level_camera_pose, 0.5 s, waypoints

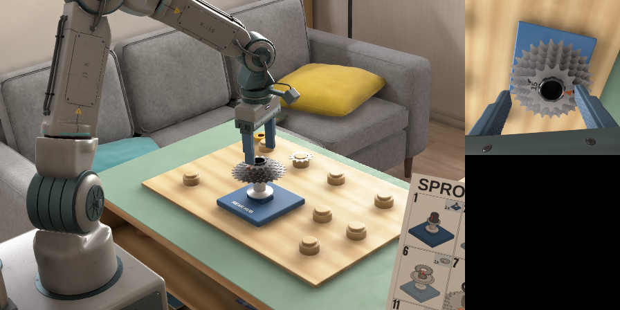R 15 710 1452, 1 100 1, -54 1 -84, 75. Base. Camera 850, -3 44 90, 100 6 0
R504677613501600501446501416075 B500500500

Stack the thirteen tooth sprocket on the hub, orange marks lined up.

R519681640501600500467500406071
